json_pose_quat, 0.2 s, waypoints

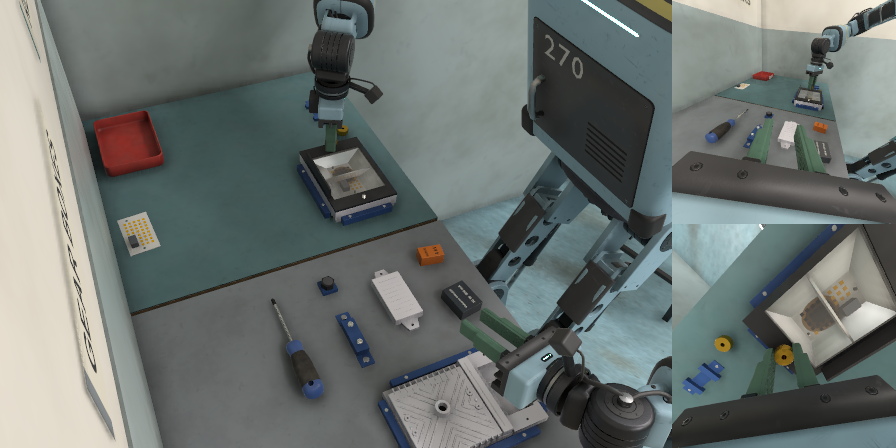R 362 -348 54, 0 1 -100, 48 88 1, 24. L 402 221 166, 22 -96 -18, -97 -19 -14, 30. Base. Camera 801 574 873, -31 -62 -72, -91 42 2
{"right": {"position": [0.362, -0.348, 0.054], "rotation": [0.001, 0.245, 0.969, 0.003], "gripper": 0.024}, "left": {"position": [0.402, 0.221, 0.166], "rotation": [0.364, 0.565, -0.521, 0.526], "gripper": 0.030}, "base": [0.000, 0.000, 0.000]}

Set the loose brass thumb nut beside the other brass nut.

{"right": {"position": [0.363, -0.348, 0.054], "rotation": [0.000, -0.005, 1.000, 0.003], "gripper": 0.000}, "left": {"position": [0.404, 0.170, 0.158], "rotation": [0.359, 0.573, -0.535, 0.506]}}
